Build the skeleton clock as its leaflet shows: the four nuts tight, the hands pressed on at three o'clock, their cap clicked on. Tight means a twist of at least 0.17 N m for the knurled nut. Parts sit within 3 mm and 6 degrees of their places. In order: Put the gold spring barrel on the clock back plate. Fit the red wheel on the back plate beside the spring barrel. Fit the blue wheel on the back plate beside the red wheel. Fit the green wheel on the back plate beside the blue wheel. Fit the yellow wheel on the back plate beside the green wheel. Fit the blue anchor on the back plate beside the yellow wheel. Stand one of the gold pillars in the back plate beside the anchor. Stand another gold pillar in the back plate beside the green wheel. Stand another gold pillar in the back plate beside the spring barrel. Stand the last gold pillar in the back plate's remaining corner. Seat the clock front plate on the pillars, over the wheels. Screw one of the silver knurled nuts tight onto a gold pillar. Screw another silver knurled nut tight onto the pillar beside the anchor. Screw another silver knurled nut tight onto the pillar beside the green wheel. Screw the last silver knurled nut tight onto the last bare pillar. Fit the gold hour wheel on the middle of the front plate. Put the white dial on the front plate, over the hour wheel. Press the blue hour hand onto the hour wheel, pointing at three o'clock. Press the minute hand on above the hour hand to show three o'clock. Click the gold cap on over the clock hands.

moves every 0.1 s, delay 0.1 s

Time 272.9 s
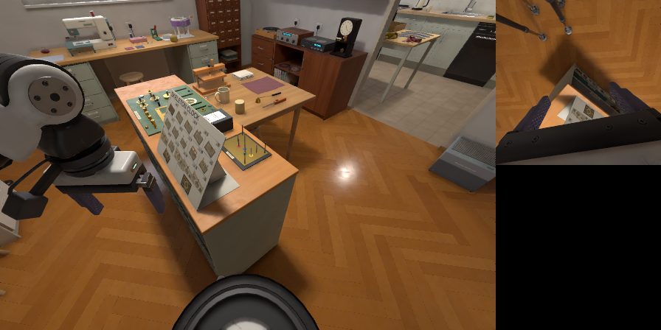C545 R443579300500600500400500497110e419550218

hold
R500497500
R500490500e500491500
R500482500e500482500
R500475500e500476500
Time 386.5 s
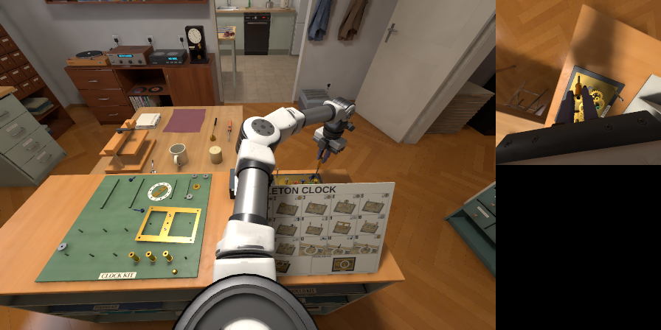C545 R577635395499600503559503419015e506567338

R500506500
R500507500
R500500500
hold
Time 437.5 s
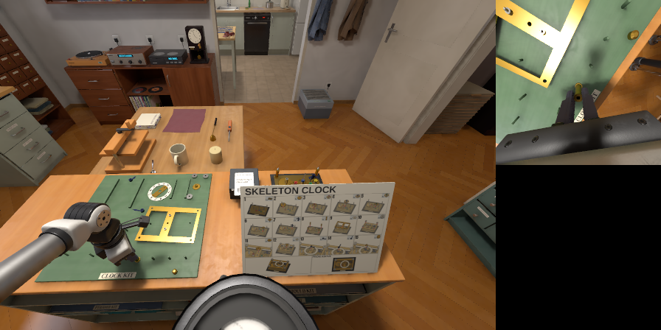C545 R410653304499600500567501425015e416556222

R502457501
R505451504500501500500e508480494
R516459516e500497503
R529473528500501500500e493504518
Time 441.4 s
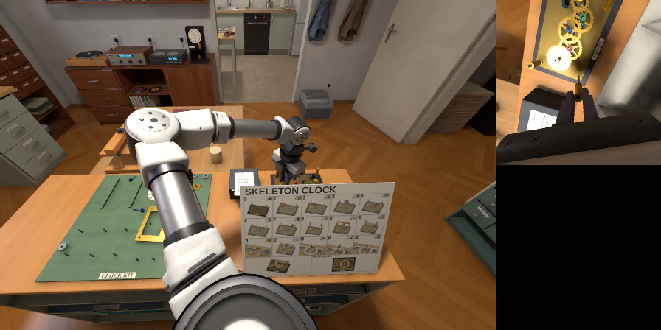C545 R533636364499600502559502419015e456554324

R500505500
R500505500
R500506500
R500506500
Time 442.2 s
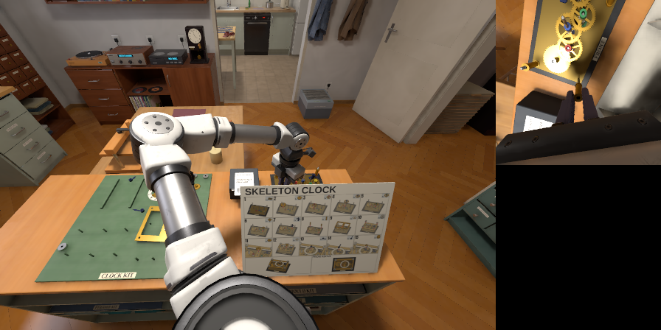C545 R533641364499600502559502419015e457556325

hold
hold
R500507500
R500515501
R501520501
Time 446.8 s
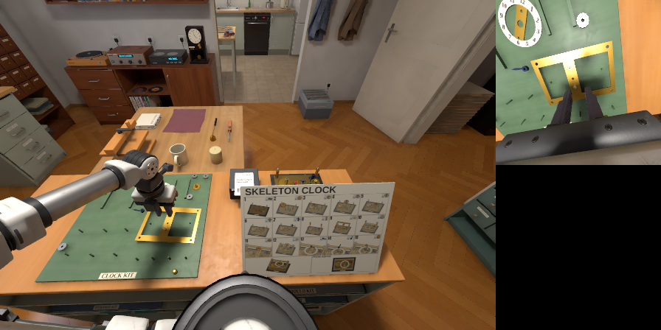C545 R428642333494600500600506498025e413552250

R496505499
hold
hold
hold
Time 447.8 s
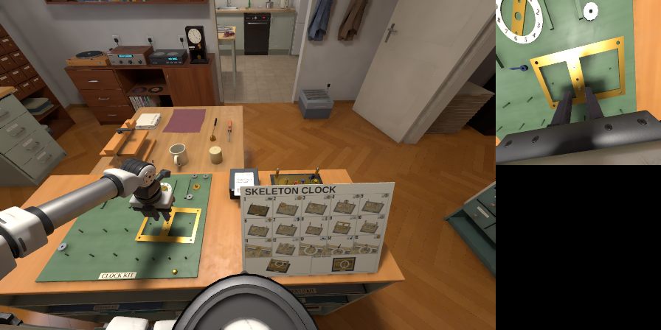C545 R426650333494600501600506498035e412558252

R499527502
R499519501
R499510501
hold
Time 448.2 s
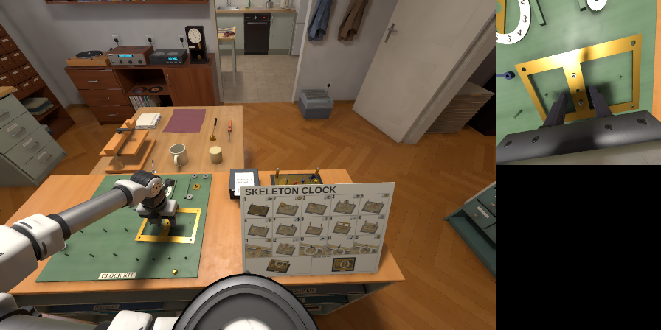C545 R425660334493600501600507498042e411562254

hold
hold
R500500499500500500460
R500500499500500500460
R500500500500500500460
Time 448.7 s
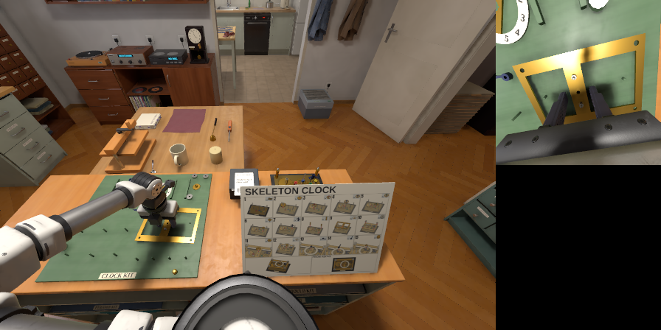C545 R425660334493600501600507498042e411562254

hold
hold
R500500500500500501472
hold
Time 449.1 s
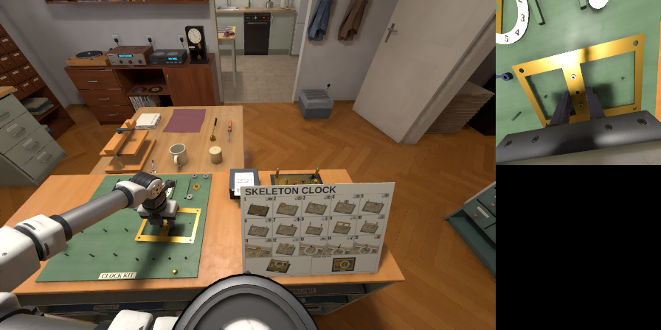C545 R425660334493600501600507498028e411562254

hold
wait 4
R501487500500503500500
R504474501500507500500
R512461506500516500500
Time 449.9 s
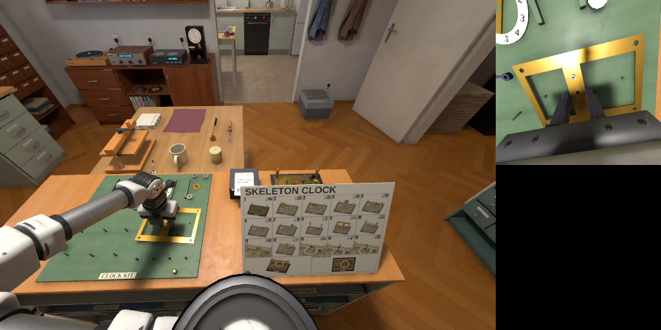C545 R425659333493600501600507497028e411561254

R522457511500525499500
R533463519500531499500
R540474525500532499500
R545485528499532499500
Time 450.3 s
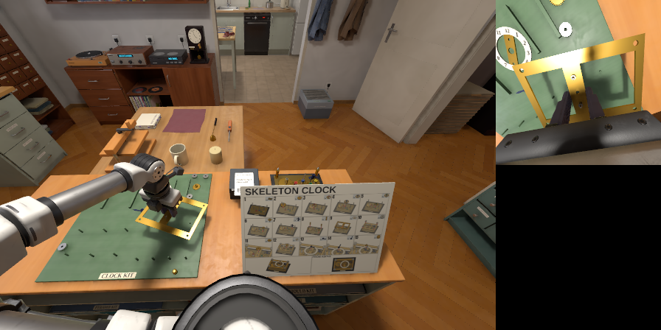C545 R433643338494600503594507466028e413553255

R546490530499532499500
R548493530500532499500
R548493529500532499500
R549493527500532499500
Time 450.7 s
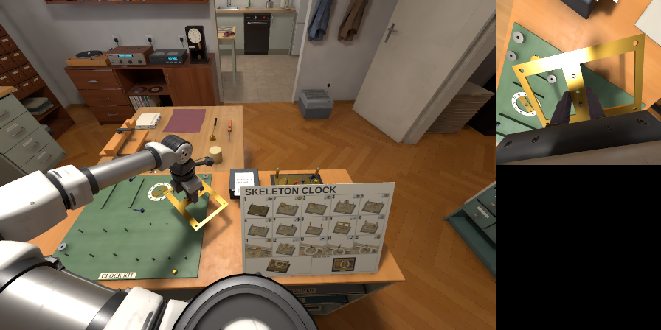C545 R453639350496600504568505427028e416554271

R549493526500532499500
R550493524500532500500
R551493522500532500500
R553493520499532500500
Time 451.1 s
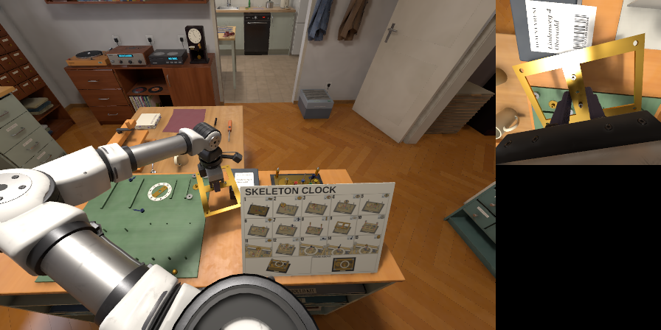C545 R473636361499600504528504404028e422556288

R553493518499532499500
R553493516500532500500
R553493515500532500500
R554493514500532500500
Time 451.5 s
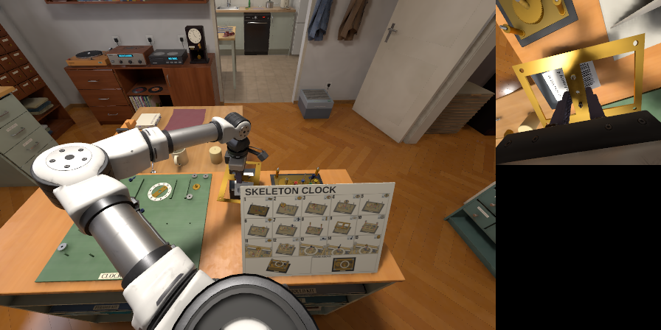C545 R498634370500600503476503403028e435558308

R554493512499532500500
R554493510500532500500
R555493509500532500500
R555493508500532500500
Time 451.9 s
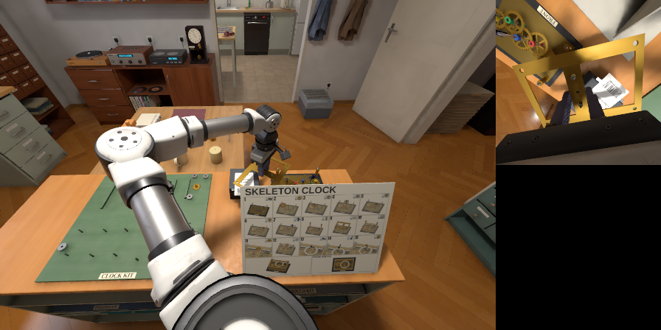C545 R517631374501600502440502420028e446560319

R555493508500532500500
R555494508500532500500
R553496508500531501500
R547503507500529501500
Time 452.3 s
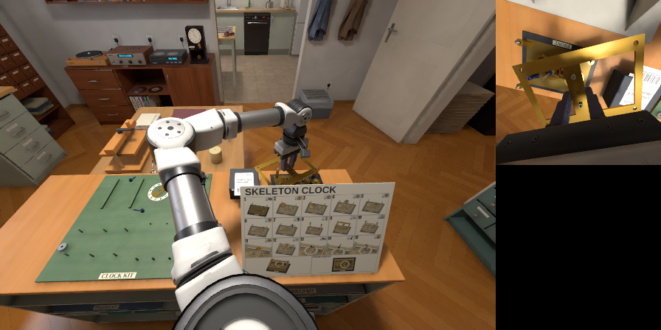C545 R541629378501600501410501456028e464562330

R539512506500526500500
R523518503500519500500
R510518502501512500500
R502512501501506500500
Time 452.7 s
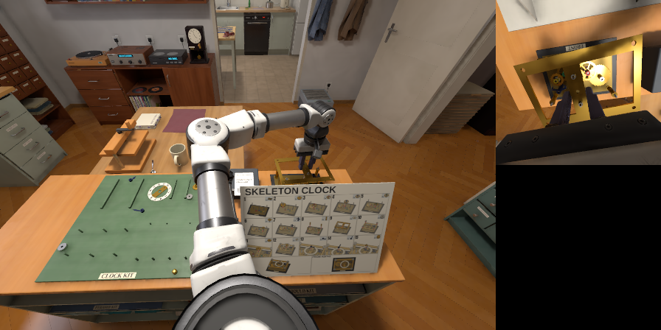C545 R557634381500600500400500493014e479567335

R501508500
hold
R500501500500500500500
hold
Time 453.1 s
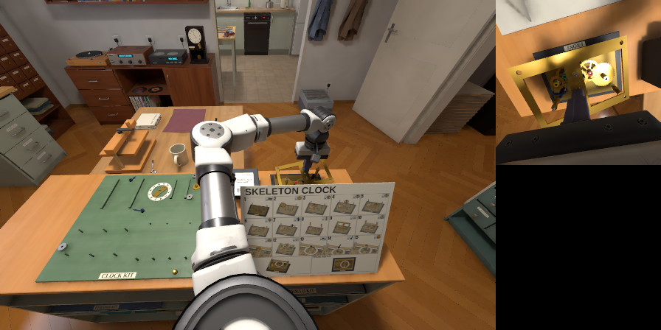C545 R557637381500600501400500497000e480568336

hold
R500500500500500500540
R500500500500500500540
R500500500500500500540
R500500500500500500540
R500500500500500500536
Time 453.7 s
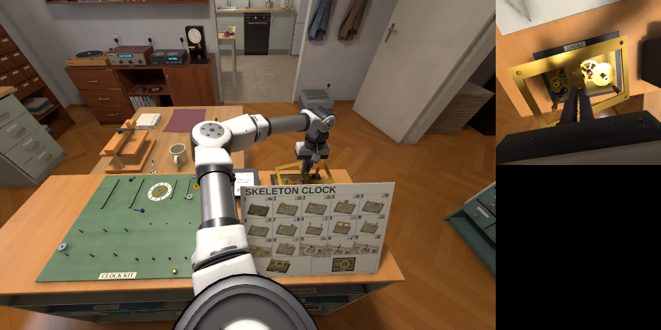C545 R557637381500600501400500497013e480568336

hold
hold
hold
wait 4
R500500500500499496500
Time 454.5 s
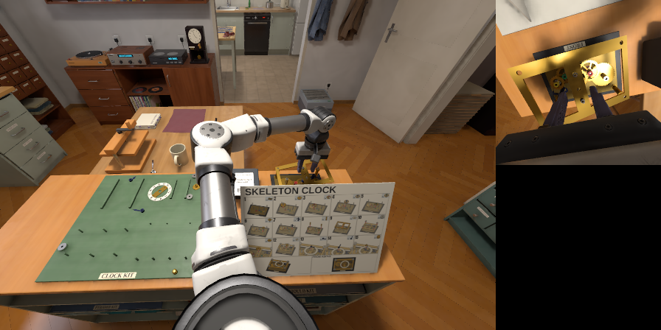C545 R557637381500600501400500497042e480568336

R499500500500499491500
R498501500500499487500
R499502500501499485500
R499502500501498486500
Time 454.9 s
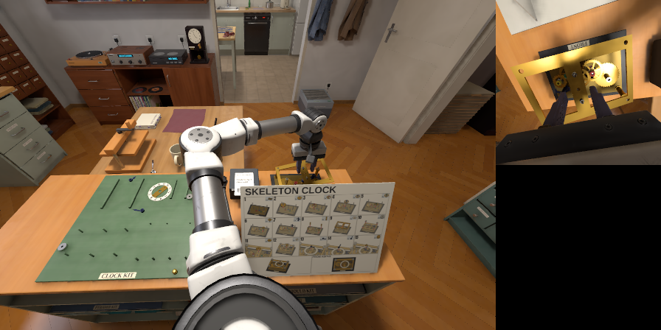C545 R557637381513599501401513496042e474571334

R499502500500498488500
R500503500500499493500
R501504500
R502503500
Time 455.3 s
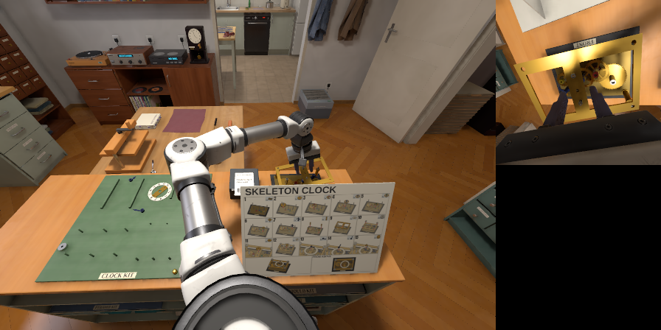C545 R557638381526596502404527494042e465576331

R501503500
hold
hold
hold
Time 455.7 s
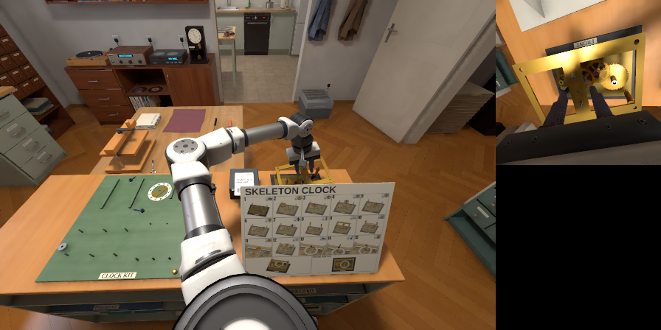C545 R557639381526596502404526494042e465577332

R500500500500500500460
R500500500500500500460
R500500500500500500460
R500500500500500500460
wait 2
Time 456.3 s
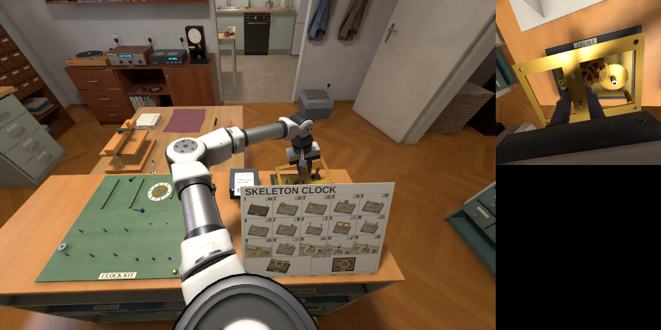C545 R557639381526597502404526494028e465577332

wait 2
R500498500
R500496500500501501500
R500495500500501505500
R500495500500501510500
R501496500500501513500
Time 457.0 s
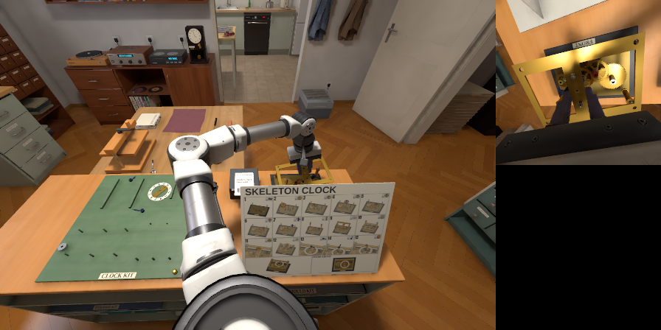C545 R557638381522598502403522495028e467575332

R501497501500501514500
R501498500500501513500
R500498500500501510500
R500497500500501506500
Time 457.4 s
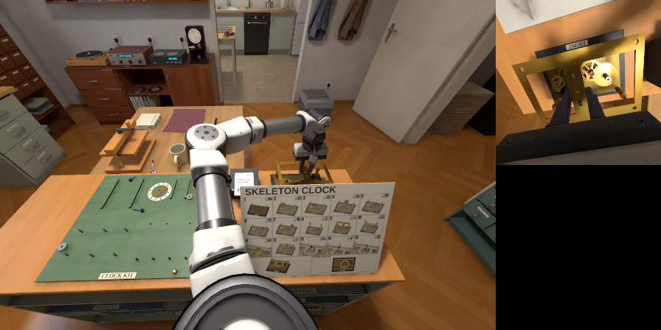C545 R557638381503600502400503496028e477569335

hold
hold
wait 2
R499500500
R498502500
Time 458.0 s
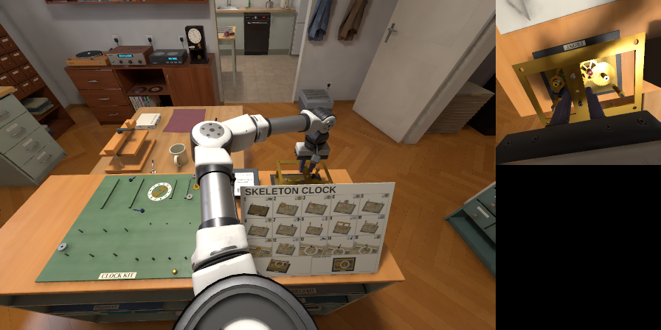C545 R557637381500600502400500497028e480568336

R499504500
R500505500
R500505500
R500505500
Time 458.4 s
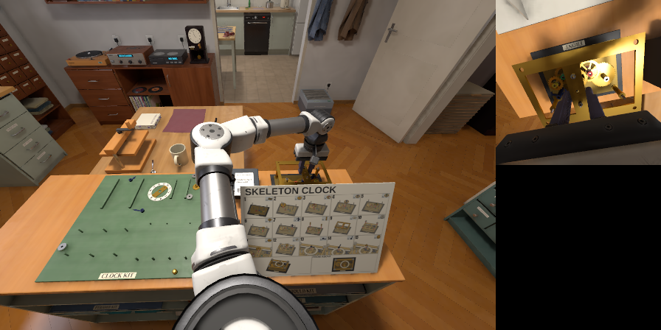C545 R557639381500600502400500497028e479569336

R499506500
R499506500
R499505500
R499505500
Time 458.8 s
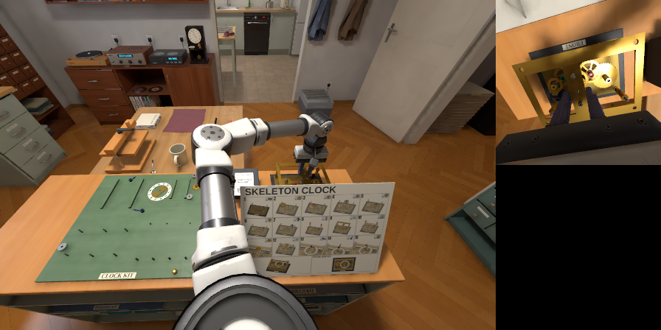C545 R557641381500600501400500497028e479570336

R499505500
R499505500
R499505500
R499505500
